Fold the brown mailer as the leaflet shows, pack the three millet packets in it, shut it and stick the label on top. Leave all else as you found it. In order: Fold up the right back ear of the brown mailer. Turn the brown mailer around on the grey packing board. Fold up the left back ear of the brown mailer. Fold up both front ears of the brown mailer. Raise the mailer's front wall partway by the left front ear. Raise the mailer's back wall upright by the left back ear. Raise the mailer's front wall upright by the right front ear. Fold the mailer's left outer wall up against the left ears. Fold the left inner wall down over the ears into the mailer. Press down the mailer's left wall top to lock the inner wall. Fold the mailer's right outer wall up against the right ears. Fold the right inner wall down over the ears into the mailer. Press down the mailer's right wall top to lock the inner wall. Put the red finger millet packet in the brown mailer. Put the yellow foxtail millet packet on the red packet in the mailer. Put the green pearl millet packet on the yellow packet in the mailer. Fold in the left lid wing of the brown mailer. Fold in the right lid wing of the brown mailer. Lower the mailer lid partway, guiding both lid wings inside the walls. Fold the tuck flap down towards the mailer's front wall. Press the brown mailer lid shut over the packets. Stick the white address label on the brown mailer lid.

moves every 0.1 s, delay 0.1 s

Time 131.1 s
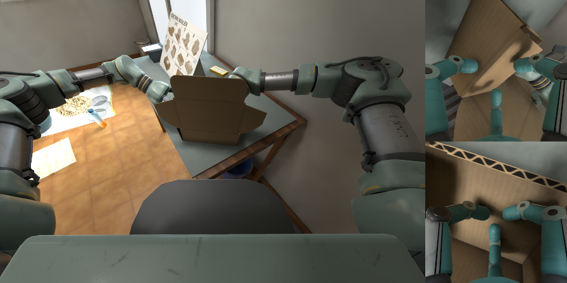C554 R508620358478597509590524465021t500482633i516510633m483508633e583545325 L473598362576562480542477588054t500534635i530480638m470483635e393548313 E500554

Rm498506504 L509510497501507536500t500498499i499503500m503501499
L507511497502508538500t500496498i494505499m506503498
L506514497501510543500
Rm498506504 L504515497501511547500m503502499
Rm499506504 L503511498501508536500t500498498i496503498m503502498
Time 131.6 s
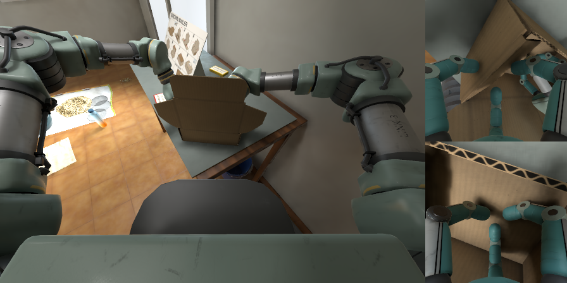C554 R508620358477597509590524465021t500482633i516510633m483508633e583545325 L476604360531592475557503582045t500530633i528483636m475485633e415531322 E500554

Ri501501502 L502505498501504520500t500498499i496503498m503502498
Rm499507503 Lt500497499i495504497m504502497
Lt500494499i493505493m505503497
Rm499508503 Li493505493m505503498
Lt500495500i494504496m504502500
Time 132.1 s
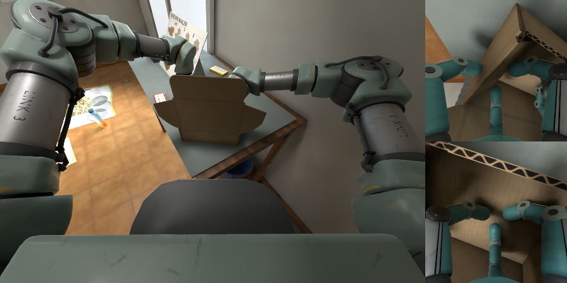C554 R507620358477597509590524464021t500482633i516510633m483508633e583545325 L475607360499597474559521578036t500526631i524485634m480488630e432525325 E500554

Ri500500502 Lt500498500i497502498m500500501
Rm500508503 Lt500500501i499501500m497499502
L499499500501500499500t500501501m497498502
L492501499504499493500t500502502i499501500m497498502
L486505499508498486500i500501500
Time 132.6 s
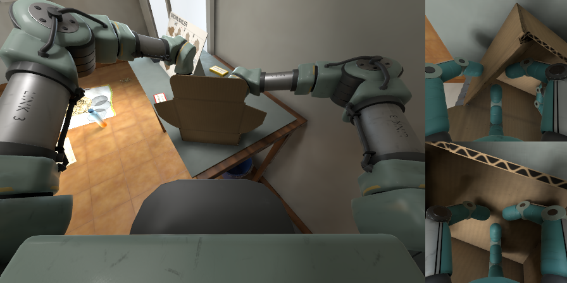C554 R507620358477597509590524464020t500482633i516509633m484509633e583545325 L475607360500597474559521578032t500523631i524486632m481489631e431525325 E500554

Rm499508503 L486509499510497485500t500499500i497502499m502501500
L490512500511498489500t500494498i493504497m507504497
L492513501510498494500t500489495i488507493m512507493
L494513500509499496500t500489495i488507493m512507493
Ri501503502 Lt500487494i488507492m514507491
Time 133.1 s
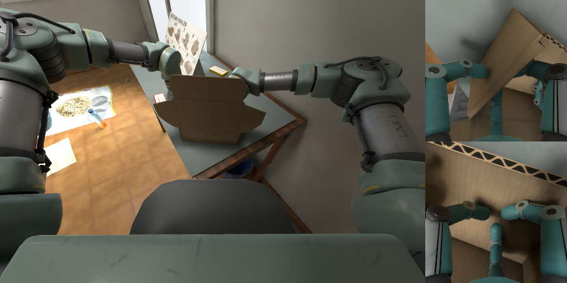C554 R507620358477597509590525465019t500482633i516508633m485509632e582546325 L473610360517598488560500580025t500522631i517490630m483492630e415527322 E500554

Ri501504502m498508504
L496506499500499500500t500490495m510502494
L496505499t500488494i488508495m512502494
Ri501504502m496505504 Lt500488494
Lt500488494i488508495m512503494
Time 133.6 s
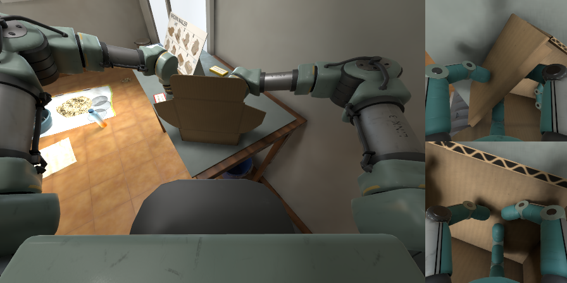C554 R507620358477597509590525465020t500482633i516508633m486512632e583545325 L473611361519598493559494580015t500518630i514491627m488497627e412528321 E500554

Ri502505502m495504505
hold
Rm495503505
Rm494503506
Ri502505503 L496506498498499496500t500491494i488507494m508502495
Rm493502506 L496507499498499489500t500497498i494504498m501498500
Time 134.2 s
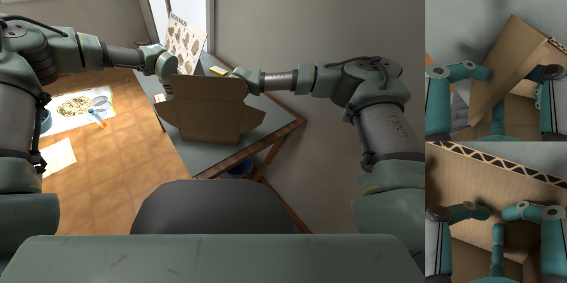C554 R507620358477597509590524465020t500482633i515509632m486511632e582545325 L472611361519598494559494580013t500516631i515491629m490499627e412528321 E500554

L497508500496498481500t500504501i502499502m492493504
Rm493502506 L497509500495498477500t500507503i505498504m489491506
Ri503505503m492502506 L497510500495498479500t500497502i503499503m502496505
Rm492501506 L498507500t500495501i502499502m504498502
L498507499
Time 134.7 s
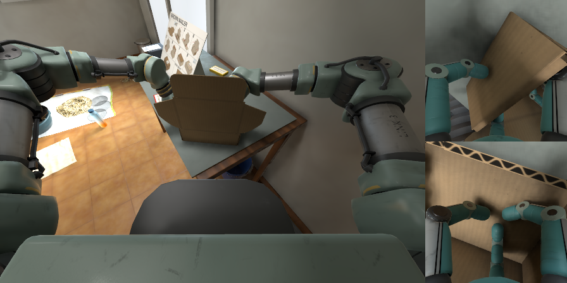C554 R508620358477597509590524465020t500482633i515509632m486511632e583545325 L473613361541591489555484582024t500520633i518490632m483493632e402538318 E500554

Rm491500506 L498510499t500494499m506502499
L498514499
Ri504505503 L497516498m506502499
Rm491500506 L497518498t500495499i500501500m506502499
Rm490500506 L496518497t500495499i500501500m501499499
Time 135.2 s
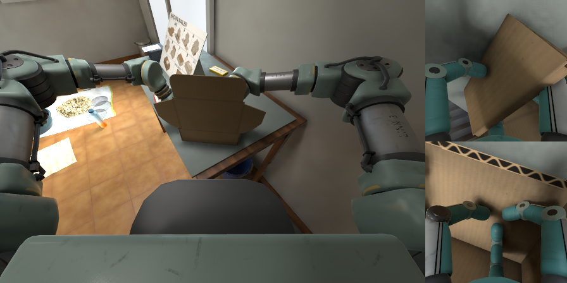C554 R507620358477597509590524465020t500482633i515509632m485510632e583545325 L473614362545589490554481582018t500515633i520488633m488495633e400541318 E500554

L496518497
Ri503504503 Lt500495499
Rm492503505 Lt500494499
Li499500500
Lt500494499
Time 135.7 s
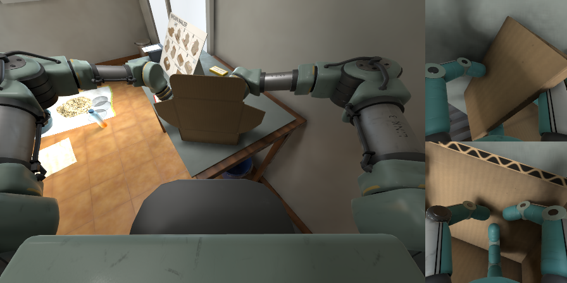C554 R507620359477597509590525465022t500482633i516510633m482506633e582546326 L474615362545589492555480581018t500513634i521488633m488495633e401541319 E500554

Ri503503503m495504505 Lt500494499
Rm496505504 Lt500507499i495504500m495496500
L495511496t500513498i497503500m491493500
Rm497506504 L495507496t500509498i494505500m494495500e499505500
L496501498t500510498i498501499m492493499e500501500
Ri503502503m498506504 L497496499t500507499i498499499m494494499
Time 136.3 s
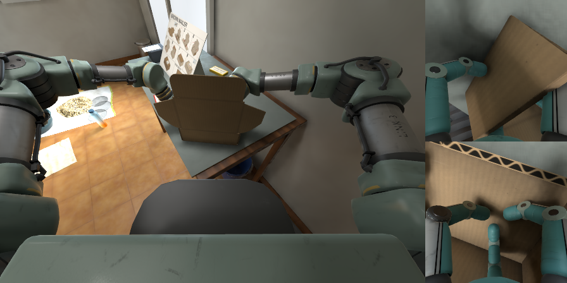C554 R507620359477597509590525465022t500482633i516510633m481507633e583546326 L473616362544589491555481581029t500523633i520490633m481490633e401541319 E500554

Ri503501503m498507504 L497491499m495495499
Rm499507503 L497487499498499499500t500507501i495501498m500499499
Rm500507503 L497483493505499507500t500497500i493504495m511506496
Ri503500503m500507503 L497483487511500515500t500490497i486508490m519511490
R501507498500500500500i503499503m501507503 L498485487512500518500t500486495i485509489m520511488
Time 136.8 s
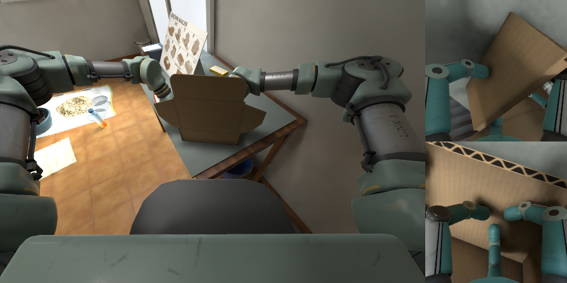C554 R508620358477597509590524464023t500482633i516511633m481508633e583545325 L473612360543590491555482582035t500532632i516491631m477487632e401537317 E500554

Rm501507503 L500490492507500516500t500492497i489506493m513506492
R501507499i502499503m502507503 L501493497503500510500t500492497i486507493m514505493
Lt500493496i485507492m514504492
Rm501507502 Lt500491496i482509490m516505491
Ri502499502m501507502 Lt500491496
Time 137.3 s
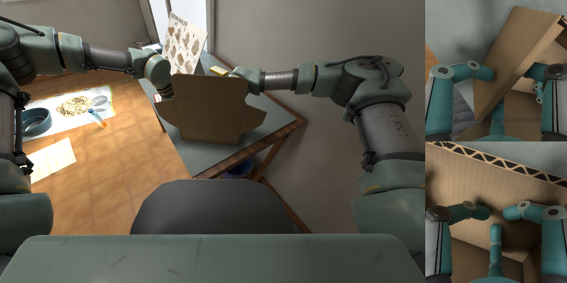C554 R507620358478597509590524464021t500482633i516510633m484509633e583545325 L472609357524597501558485580015t500519630i512494630m487497629e405525317 E500554

Lt500491495i481509488
Rm501506503 Lm515504489
Rm501505503 Li481509486m515504488
Ri501501502
hold
Rm500504503
R499501500499501502500t500505500i495499500m504498501
R495492502497503504500m504497500
R485484506491508511500t500505500i494498500m504496500
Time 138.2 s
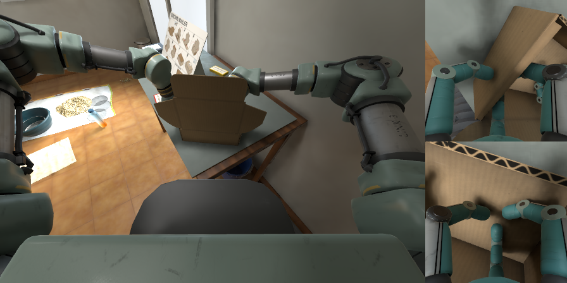C554 R507620358478597508590524464020t500483633i516508633m485510633e583545325 L472609357524597501558485580012t500518631i512495631m489498630e406525317 E500554

R470478511484514519500t500504500i495498500m504496500
R458481513481516525500t500504500i495497500m504497500 Lt500496497i486507491m510501493
R450491513482514527500t500504500i495497500m505497500 Lm509500494
R453500510487510523500t500505500i495497500m505497500 Lt500497498m509500495
R461505507492506518500t500505500i495497500m505497500
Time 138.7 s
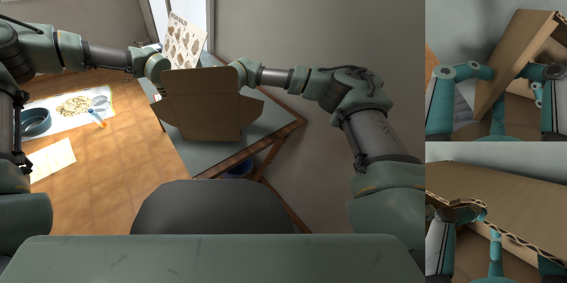C554 R494614362453588495574536443003t500490633i508505633m491505633e579553326 L472608357524597501558485580012t500518630i511495632m489499629e405525316 E500554

R471506504497503511500t500501500i498499499m502499499
R477506501499501506500t500503497i495497496m505497496
R482505500t500504497i495497496m505497496
R486505499 Lt500496497
R491505500 Lm510500494
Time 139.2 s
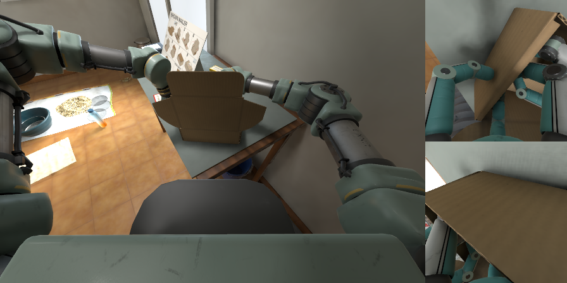C554 R480616364439579492565543437000t500492633i506503634m493504634e572563327 L472609357524597501558485580012t500518631i512495632m489499630e405525316 E500554

R494505499 Lt500495496i485507489m511501492
R496504499t500505497i492496495m508496495 Li486506491m509502493
Rt500510493i486492488m514492488 L500498498t500499499i494502496m502498498
R497504498t500515488i480489481m520489481 Lt500502501i504496500m494493501
R497504498 Lt500504502i507495501m491492502
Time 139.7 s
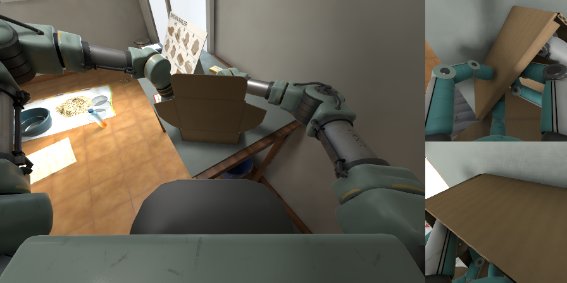C554 R477617365439579492564544437000t500493633i506503633m493504634e570564327 L471609357524597501558485580013t500518631i512494632m488499630e405525316 E500554

Rt500514489 L500494498500499498500t500505502i509494501m490491502
L500487498500499497500i506496501m494493502
L499479499500500497500t500500501i502499500m500497500
L499474499t500499500i499500500m502499500
L504473498498500502500t500495500i496502500m505502500
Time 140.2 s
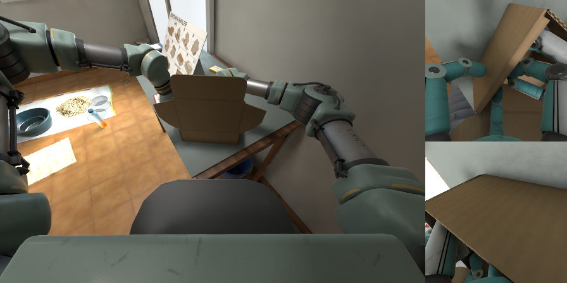C554 R477617365439579493564544437000t500494632i505503633m494503633e569564327 L471606357526597501557484580031t500523633i520489633m479489632e403524315 E500554

Rm519489482 L511475497496500507500t500497499i498501499m502501499
L515484497494500510500t500494497i494504496m506503496
L512496498494500510500t500496500i496502500m504502500
L507504499495500507500
Lt500498501i498501502m502501502
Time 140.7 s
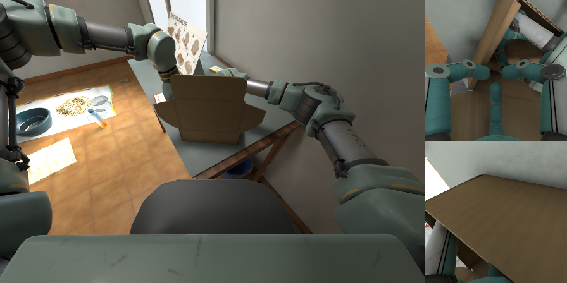C554 R477617365439579493564544437000t500494632i505503633m494503633e569564327 L475597356518598496558493581018t500517631i515492630m485491630e411517317 E500554

Lt500499499i498501499m502501499
L499500498t500494496i491505494m509505494
Lt500499499i498501499m502501499
Lt500496498i495503497m505503497
Lt500502502i502499503m498499503
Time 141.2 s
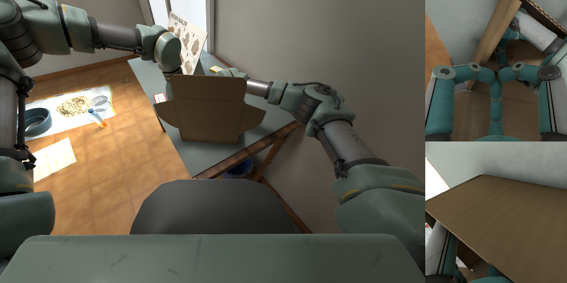C554 R477617365439579493564544437000t500494632i505503633m494503633e569564327 L476598356515599493558497581006t500512630i509495629m491495629e414518318 E500554

Lt500498500i498501500m502501500
L499500499t500503503i503498503m496498503
L498500499
hold
Lt500502501i502499501
Lt500500501
Lt500499500
hold
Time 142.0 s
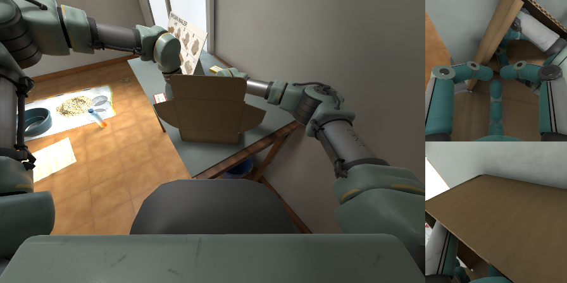C554 R477617365439579493564544437000t500494632i505503633m494503633e569564327 L475599356515599493559497581012t500514633i512493632m488493632e414518318 E500554

hold
L499500500500499500500
L498501500500498500500
L498503500
L499505500500498500500
R497503498499498500500 L499505499
R495502499499497500500 L499504499
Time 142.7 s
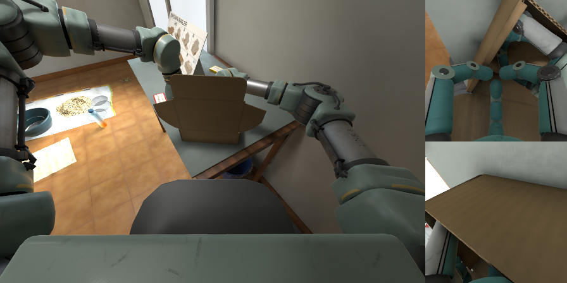C554 R477617365439579493564544437000t500494632i505503633m494503633e569564327 L475600356515599493557497582012t500514633i512493632m488493632e414518318 E500554

R494501499 L500504499
R493501499
R494501498 Li502499503
R495501498500499500500 L500503499i503499504
L500505499t500500499
